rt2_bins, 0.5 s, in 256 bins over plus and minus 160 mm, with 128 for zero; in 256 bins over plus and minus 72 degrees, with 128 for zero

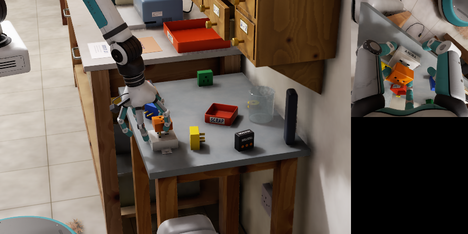R 441 -360 66, 19 -3 -98, 47 88 7, 96, tips 0 -56 147, 54 -17 147, 33 45 147, -33 46 147, -54 -17 147. Base. Camera -78 -1810 872, 35 82 -45, 92 -40 -3

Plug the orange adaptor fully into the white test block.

0 128 128 119 127 129 128 101 128 128 128 128 128 128 128 128 128 128 128 128 128 128 128 128 128 128
